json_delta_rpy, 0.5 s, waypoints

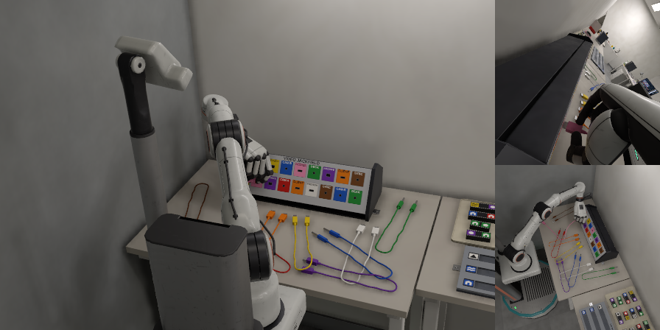R 634 227 77, -21 -3 -98, -9 -99 5, 5, tips 24 48 154, 25 85 156, 9 64 89, -15 62 79, -32 60 72. Base. Camera -1006 -509 1178, 79 36 -50, 38 -92 -7

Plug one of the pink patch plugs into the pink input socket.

{"arm": {"position": {"x": -11.4, "y": 0.9, "z": 6.2}, "rotation": {"roll": 0.0, "pitch": 0.1, "yaw": 0.2}, "grip": 0.00, "thumb": {"thumb_x": 2.1, "thumb_y": 9.9, "thumb_z": -2.9}, "index": {"index_x": 1.8, "index_y": -10.7, "index_z": -5.0}, "middle": {"middle_x": 0.0, "middle_y": 0.1, "middle_z": -0.4}, "ring": {"ring_x": 0.2, "ring_y": -0.2, "ring_z": -0.3}, "little": {"little_x": 0.7, "little_y": -0.1, "little_z": 0.3}}, "base": {"forward": 0.1, "left": 0.0, "turn_left": 0.0}}
